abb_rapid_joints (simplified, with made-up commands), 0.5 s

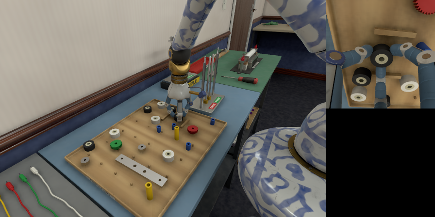R joints -3 42 -19 107 23 35 -96, 500 -94 804, 0 1 -100, 43 90 1, 31, tips 0 -22 146, 21 13 146, -21 12 146. Torso joints 515. Base. Camera 184 442 1220, 50 -69 -52, -82 -57 -4
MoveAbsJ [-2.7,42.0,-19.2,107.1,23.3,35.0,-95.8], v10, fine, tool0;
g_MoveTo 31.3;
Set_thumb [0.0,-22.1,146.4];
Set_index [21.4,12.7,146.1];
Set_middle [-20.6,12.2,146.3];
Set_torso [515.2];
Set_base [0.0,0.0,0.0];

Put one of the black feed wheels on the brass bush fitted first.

MoveAbsJ [-5.0,34.2,-22.8,106.8,18.6,42.7,-92.1], v150, fine, tool0;
g_MoveTo 16.1;
Set_thumb [0.0,-15.7,144.3];
Set_index [14.3,8.5,143.1];
Set_middle [-14.2,7.8,144.0];
Set_base [-0.1,-0.1,0.0];
